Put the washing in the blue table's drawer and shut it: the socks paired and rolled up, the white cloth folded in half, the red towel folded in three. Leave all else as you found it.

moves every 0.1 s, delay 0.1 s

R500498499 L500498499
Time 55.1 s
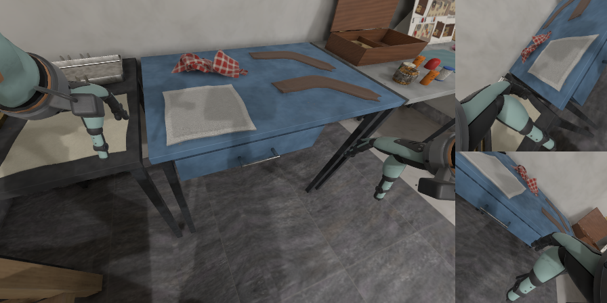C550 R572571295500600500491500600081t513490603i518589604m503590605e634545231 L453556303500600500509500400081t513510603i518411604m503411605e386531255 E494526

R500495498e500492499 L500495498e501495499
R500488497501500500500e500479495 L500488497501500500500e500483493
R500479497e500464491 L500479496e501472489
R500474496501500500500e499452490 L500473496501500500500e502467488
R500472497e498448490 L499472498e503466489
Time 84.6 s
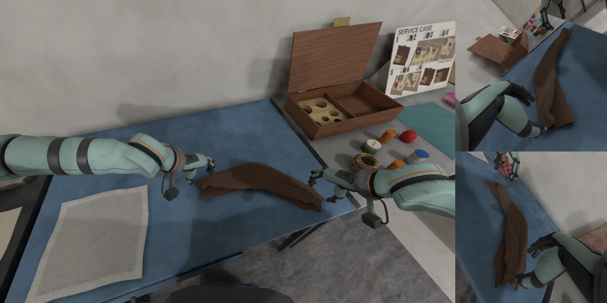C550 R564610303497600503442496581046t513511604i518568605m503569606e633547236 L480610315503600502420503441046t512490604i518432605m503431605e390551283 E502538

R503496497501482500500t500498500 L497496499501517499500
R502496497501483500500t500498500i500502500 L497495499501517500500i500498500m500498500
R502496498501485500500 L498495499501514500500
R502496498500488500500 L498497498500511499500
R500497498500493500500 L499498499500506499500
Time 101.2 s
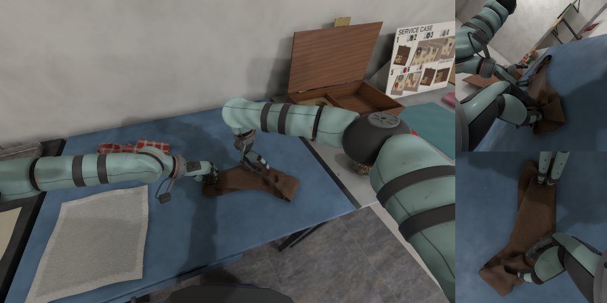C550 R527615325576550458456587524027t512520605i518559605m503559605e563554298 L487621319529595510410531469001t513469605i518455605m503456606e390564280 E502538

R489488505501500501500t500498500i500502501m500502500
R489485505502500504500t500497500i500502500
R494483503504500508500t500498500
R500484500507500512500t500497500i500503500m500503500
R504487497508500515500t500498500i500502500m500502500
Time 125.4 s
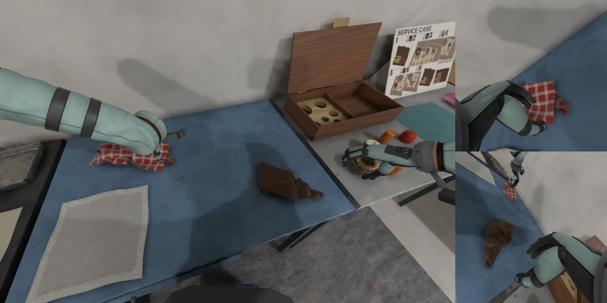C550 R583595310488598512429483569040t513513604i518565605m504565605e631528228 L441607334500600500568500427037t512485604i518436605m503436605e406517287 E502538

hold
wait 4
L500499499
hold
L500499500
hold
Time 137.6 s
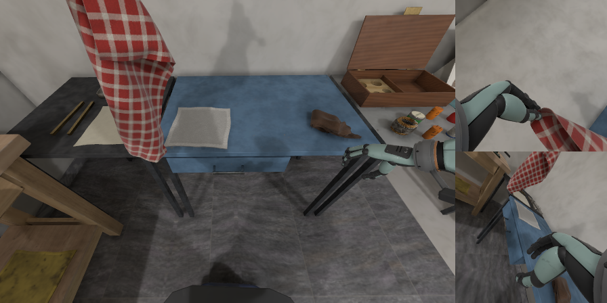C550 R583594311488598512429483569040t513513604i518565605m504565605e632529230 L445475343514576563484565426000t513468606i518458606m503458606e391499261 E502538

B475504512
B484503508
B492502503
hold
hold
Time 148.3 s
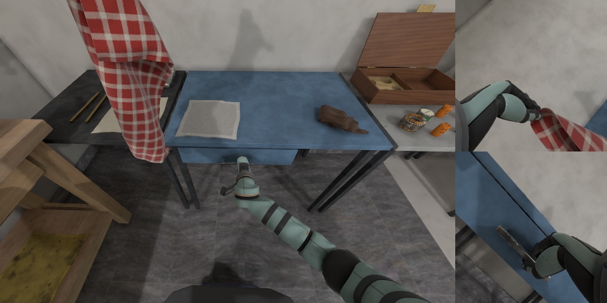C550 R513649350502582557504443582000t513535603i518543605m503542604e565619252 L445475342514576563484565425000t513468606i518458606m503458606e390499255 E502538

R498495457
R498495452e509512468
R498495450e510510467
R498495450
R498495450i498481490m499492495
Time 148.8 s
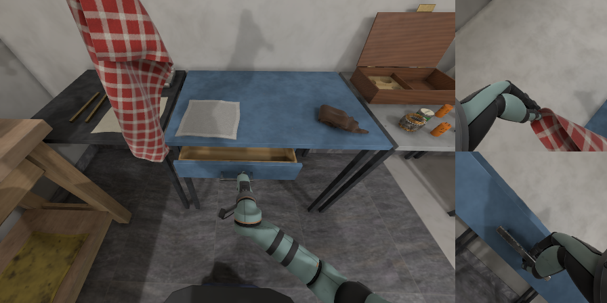C550 R512648331502582557504443582000t513534603i518544605m505542604e569624239 L445475342514576563484565425000t513468606i518458606m503458606e390499255 E502538

R498495449
R498495449e507503465
R498495449e508501467
R498495450e506499466
R498495451e505498466
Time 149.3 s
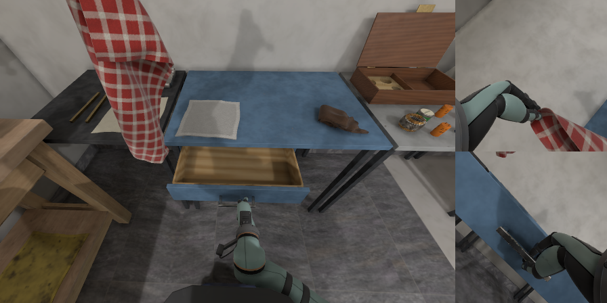C550 R511648305502582557504443582000t513534603i517543605m502542603e572626219 L445475342514576563484565425000t513468606i518458606m503458606e390499255 E502538

R498495456
R499495465t502519491i499485493m502494496
R499495478t501508498i500494498m501498499
Rt500499500i500501500m500501500
R500495495t500499500
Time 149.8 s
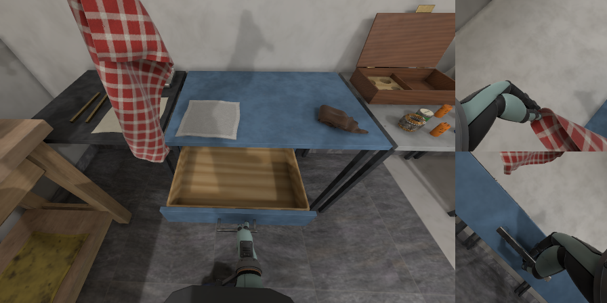C550 R510649288502582557504443582000t512534603i517544605m502542604e574625206 L445475342514576563484565425000t513468606i518458606m503458606e390499256 E502538

Rt500499499i500501499m499501499
Rt500499499i500501499m500501499
Rt500496500i500505500m500505499
Rt501488501i500512500m500511500
Rt501480500i500519499m501519499
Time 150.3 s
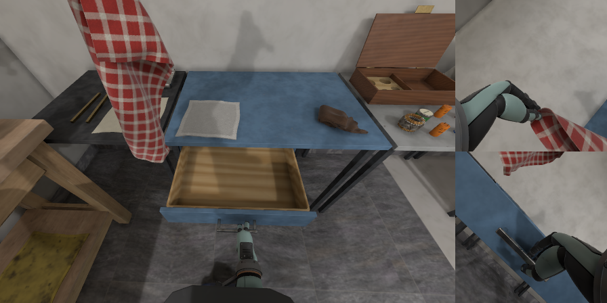C550 R510648287502582557504443582008t512529603i518549605m501549604e574625206 L445475343514576563484565425000t513468606i518458606m503458606e390499257 E502538

Rt500486501i500514500m502517500
Rt500493500i500507500m502509500
Ri500501501m502501501
hold
hold
R500491495 L507498499501498500500t502478492i498513494
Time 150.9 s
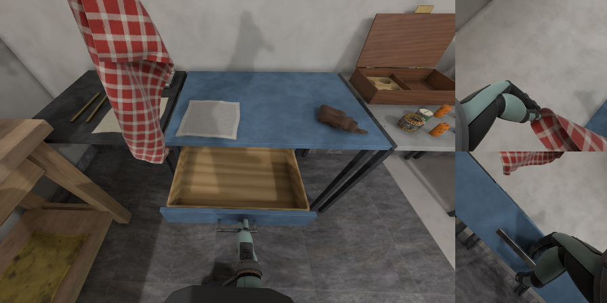C550 R510648287502582557504443582038t513514604i518564605m503564605e574625206 L445475343514576563484565425000t513468606i518458606m503458606e390499257 E502538

R500482491 L514498500502496500500t502477491
R502471493498500500500e499499496 L525499500502493500500i498514494
R504462500495500500500e494501500 L535499502502489500500m501508496
R505455509493500501500e483504505 L542499504503487501500
R505453517493500501500e475506513 L543500504504487501500e537484519
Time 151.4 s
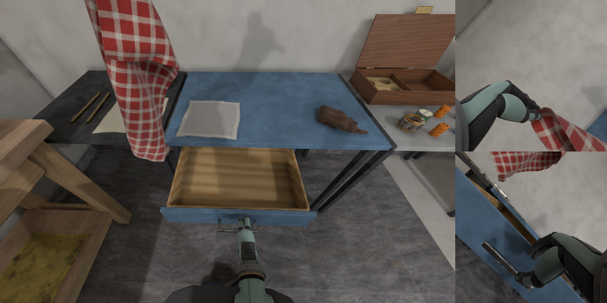C550 R511634286502585552504447585037t513514604i518564605m503564605e571625205 L457475344505574567494567426000t513468606i518458605m504458606e401492262 E502538

R503457521503499500500 L534500502504489500500e531489517
R500462523514498500500 L524499501503492500500
R499465523519498500500 L519499500502493500500
R499467524520498500500 L519499500502493500500
R499468525519497500500 L520498500502494500500
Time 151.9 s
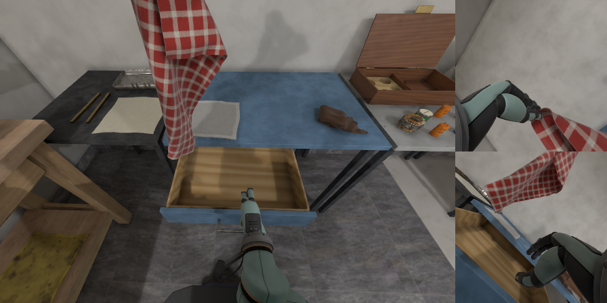C550 R512612299500575566502434575037t513514604i518564605m503564605e569627219 L472476346492571570507571430000t513468606i518458605m504458606e415486267 E502538

R499468525519497500500e514496535 L519499501502494501500
R497468522519497500500e513495535 L518499501502493501500
R495470519519497500500e510494531 L516499500502494500500
R493473514520498501500e506494526 L512499499501496500500e516501508
R491476509519498502500m500501500e503494522 L508498499501497500500e511504509
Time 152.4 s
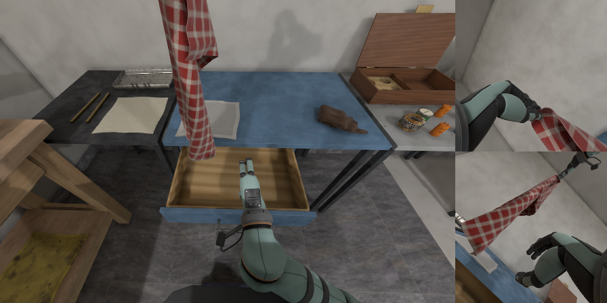C550 R510596311496550586498414550037t513514604i518564605m503564605e574624233 L481476347484568571514573433000t513468606i518458605m504458606e425483269 E502538

R488479506519498502500e500495520 L506499500e509503507
R487480504519499502500e498495519 L506499499500499500500
R486480502519499502500 L505498499500499500500
R485479502519499501500i500501500 L505498499501499500500
R486479502519498501500 L505499499501499500500
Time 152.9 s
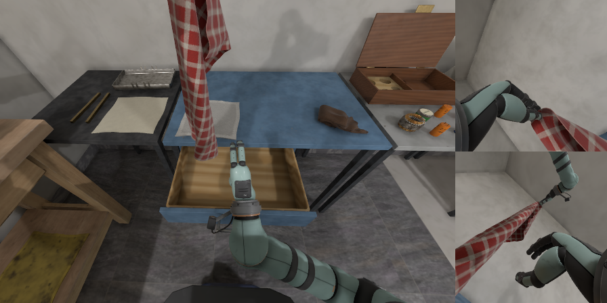C550 R502582316493512599501401512038t513514604i518564605m503565605e572621246 L485476348481568571517573434000t513468606i518458605m504458606e431484271 E502538

R486480503519498502500 L504499499500498500500
R486480503519499502500 L504498499
R486480503519499502500t500499500 L504498499501499500500
R485479503518498501500 L504498499501499500500
R485479503518498501500 L504499499501498500500
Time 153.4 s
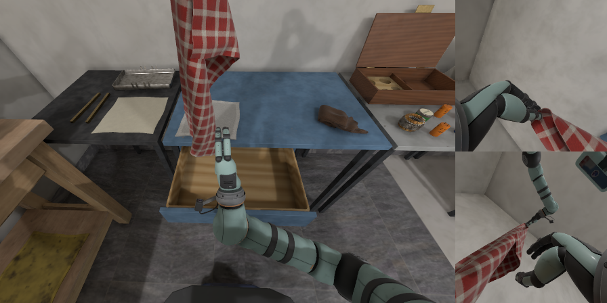C550 R494570318491475596504403476038t513514604i518565605m503565605e566616258 L487476348479567571519574435000t513468606i518458605m504458606e435484271 E502538

R486479503519499502500 L504499498
R486480503518499502500m500501500 L505499498500499500500
R488483503515499501500 L503498499500499500500
R491486502512499501500 L502498499
R496492501
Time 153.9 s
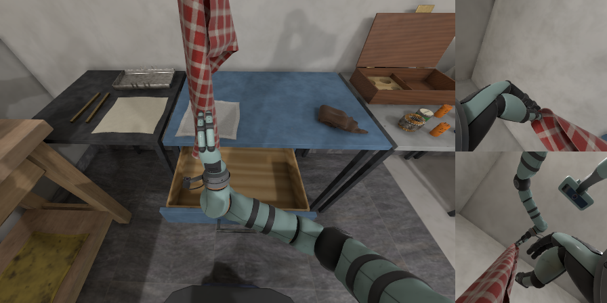C550 R487559319490446583507416446039t513513604i518565605m503566605e558609269 L489476348478567571520574436000t513468606i518458605m504458606e438483271 E502538

R499496499
R500498498500500500500
hold
hold
hold
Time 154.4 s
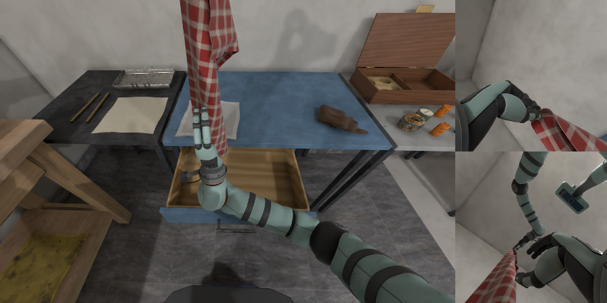C550 R486558319490443581508418443039t513513604i518565605m503566605e558608270 L489476348478567571520574436000t513468606i518458605m504458606e438483271 E502538

hold
hold
hold
hold
hold
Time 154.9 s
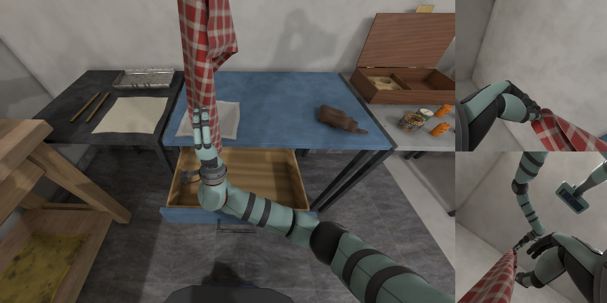C550 R486558319490443581508418443039t513513604i518565605m503566605e558608270 L489476348478567571520574436000t513468606i518458605m504458606e438483271 E502538

hold
hold
hold
hold
hold
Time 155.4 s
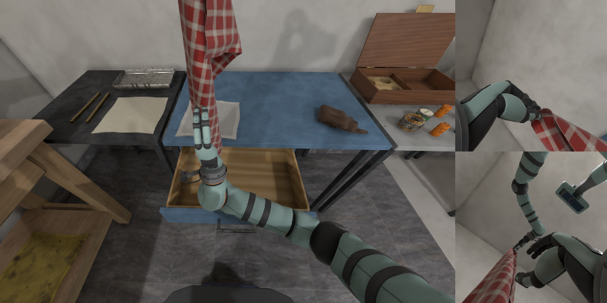C550 R486558319490443581508418443039t513513604i518565605m503566605e558608270 L489476348478567571520574436000t513468606i518458605m504458606e438483271 E502538

hold
hold
hold
hold
hold
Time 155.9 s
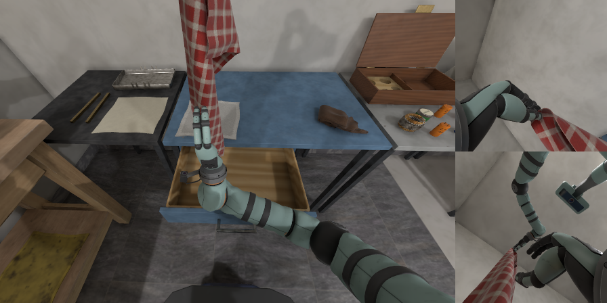C550 R486558319490443581508418443039t513513604i518565605m503566605e558608270 L489476348478567571520574436000t513468606i518458605m504458606e438483271 E502538

hold
hold
hold
hold
hold
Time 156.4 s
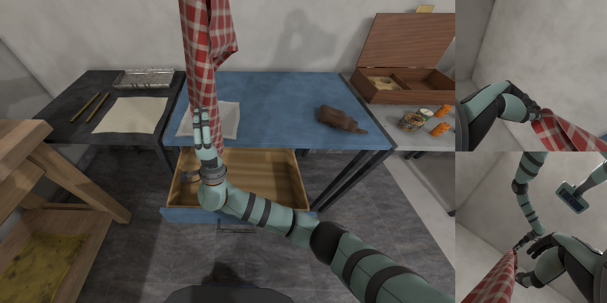C550 R486558319490443581508418443039t513513604i518565605m503566605e558608270 L489476348478567571520574436000t513468606i518458605m504458606e438483271 E502538

hold
hold
hold
hold
hold
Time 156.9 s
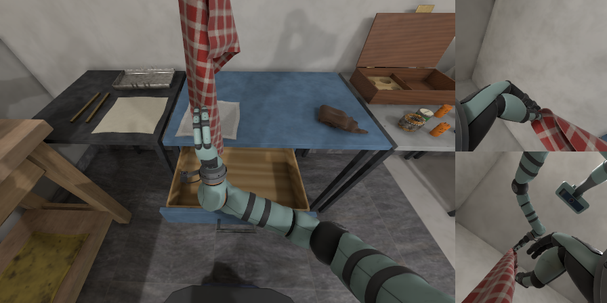C550 R486558319490443581508418443039t513513604i518565605m503566605e558608270 L489476348478567571520574436000t513468606i518458605m504458606e438483271 E502538

hold
hold
hold
hold
hold
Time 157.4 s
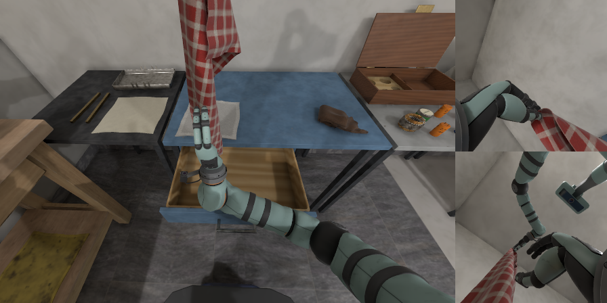C550 R486558319490443581508418443039t513513604i518565605m503566605e558608270 L489476348478567571520574436000t513468606i518458605m504458606e438483271 E502538

hold
hold
hold
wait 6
L500499498500503500500
L500499498500507500500
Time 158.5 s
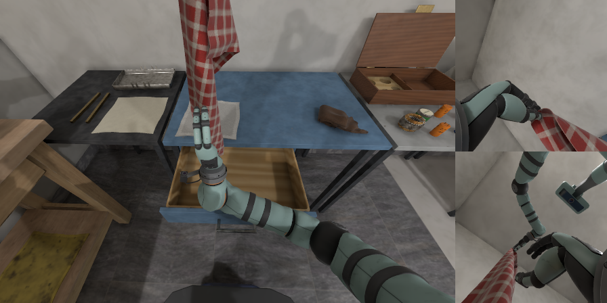C550 R486558319490443581508418443039t513513604i518565605m503566605e558608270 L489476348478567571520574436000t513468606i518458605m504458606e438483271 E502538

L499498498500511500500
L498498498500514500500
L498498498500515500500
L498499499500515500500
L499499499500514499500
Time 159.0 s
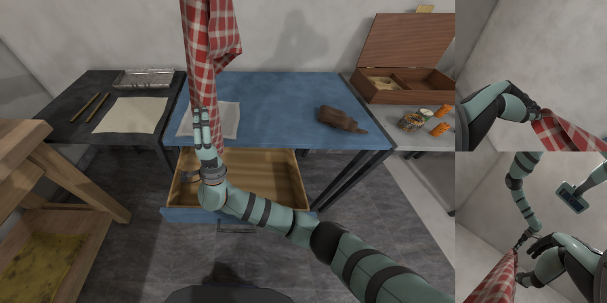C550 R486558319490443581508418443039t513513604i518565605m503566605e558608270 L489476348495567574504574433000t513468606i518458605m504458606e425487273 E502538

L499498498500514499500
L499498498500515500500
L500498499500515500500
L499499499500515500500
L499499499500514500500
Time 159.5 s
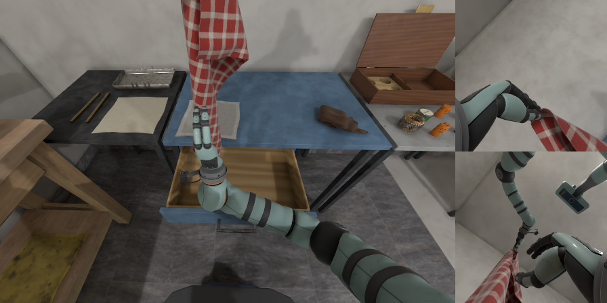C550 R486558319490443581508418443039t513513604i518565605m503566605e558608270 L489476348516567572486574434000t513468606i518458605m504458606e414493274 E502538

L499499499500512500500e489508501
L500498499500510500500
hold
hold
hold
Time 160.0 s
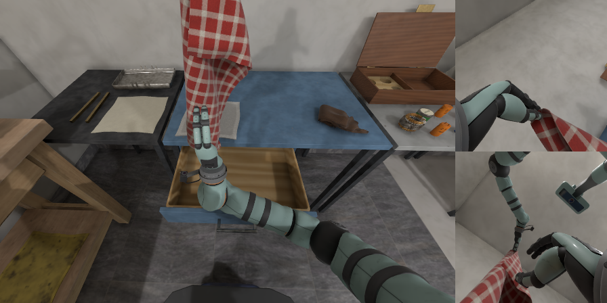C550 R486558319490443581508418443039t513513604i518565605m503566605e558608269 L489476348528567569475574438000t513468606i518458605m504458606e410495274 E502538

hold
hold
L502499498
hold
hold
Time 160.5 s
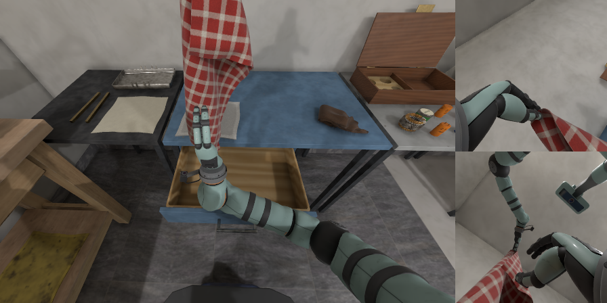C550 R486558319490443581508418443039t513513604i518565605m503566605e558608269 L489476348528567569475574438000t513468606i518458605m504458606e410495274 E502538

L501498498
hold
L501498498
hold
hold
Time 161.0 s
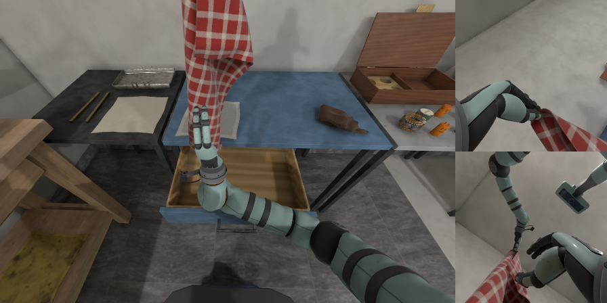C550 R486558319490443581508418443039t513513604i518565605m503566605e558608269 L489476348528567569475574438000t513468606i518458605m504458606e410495274 E502538

hold
hold
hold
hold
hold
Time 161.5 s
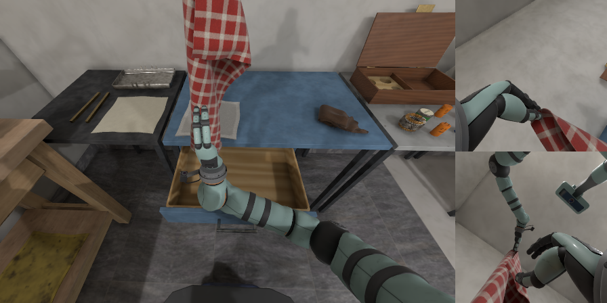C550 R486558319490443581508418443039t513513604i518565605m503566605e558608269 L489476348528567569475574438000t513468606i518458605m504458606e410495274 E502538

hold
hold
hold
hold
hold
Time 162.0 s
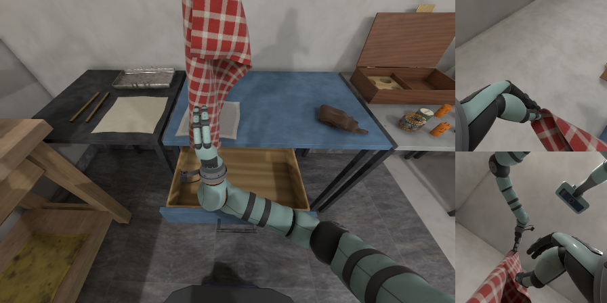C550 R486558319490443581508418443039t513513604i518565605m503566605e558608269 L489476348528567569475574438000t513468606i518458605m504458606e410495274 E502538

hold
hold
hold
hold
hold
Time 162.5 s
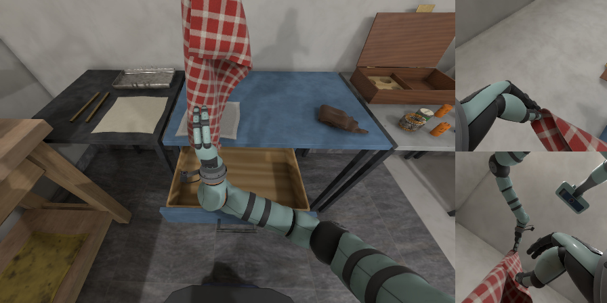C550 R486558319490443581508418443039t513513604i518565605m503566605e558608269 L489476348528567569475574438000t513468606i518458605m504458606e410495274 E502538

hold
hold
hold
hold
hold
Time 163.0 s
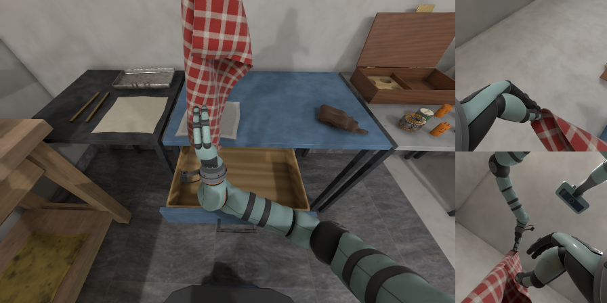C550 R486558319490443581508418443039t513513604i518565605m503566605e558608269 L489476348528567569475574438000t513468606i518458605m504458606e410495274 E502538

hold
hold
hold
hold
hold
